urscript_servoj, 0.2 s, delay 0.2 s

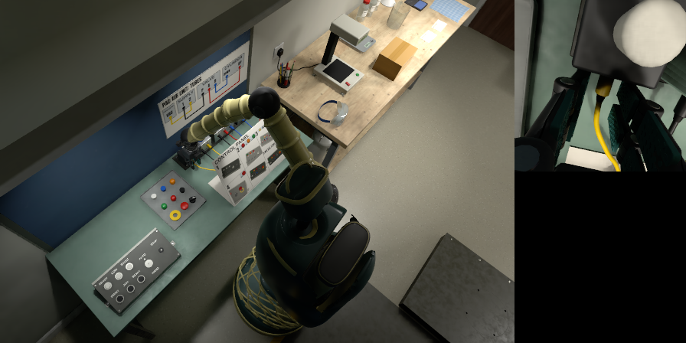R joints 144 -3 16 108 -12 -37 28, 701 -57 62, 1 0 -100, -7 -100 0, 31. Torso joints 557. Base. Camera -24 521 1603, 25 -42 -87, -78 -62 8
servoj([2.5129, -0.0594, 0.2818, 1.8790, -0.2046, -0.6395, 0.4956])
rq_move(185)
set_torso([0.557])
set_base([0.000, 0.000, 0.0000])

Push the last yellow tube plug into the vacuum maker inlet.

servoj([2.5473, -0.0537, 0.2888, 1.8914, -0.1985, -0.6615, 0.4951])
set_base([0.000, 0.000, -0.0001])
